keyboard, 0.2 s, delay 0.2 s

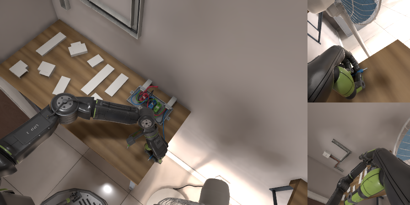R 37 660 -74, -68 1 73, 73 1 68, 96, tips 15 -12 123, 21 106 124, 4 106 125, -13 107 122, -28 104 102. L 107 1048 218, -14 98 -15, -75 -1 66, 0, tips 17 -36 106, 19 -55 108, 6 -43 74, -10 -40 66, -21 -39 59. Base. Camera 1043, 10 90 41, 99 -11 0

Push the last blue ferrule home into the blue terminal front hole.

L> thumb 1 -3 -1 index 1 3 0 middle 0 0 -2 ring 0 0 -2 little 1 0 -1
